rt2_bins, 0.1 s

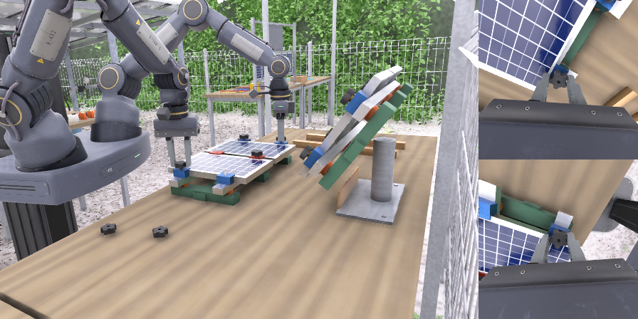R 358 -20 93, 0 0 -100, -98 -19 0, 31. L 584 284 93, 0 0 -100, -16 99 0, 31. Base. Camera 753 -857 362, -26 92 -29, 97 25 -5

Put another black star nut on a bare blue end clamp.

0 128 128 128 128 128 85 254 128 128 128 128 128 85 254 128 128 128
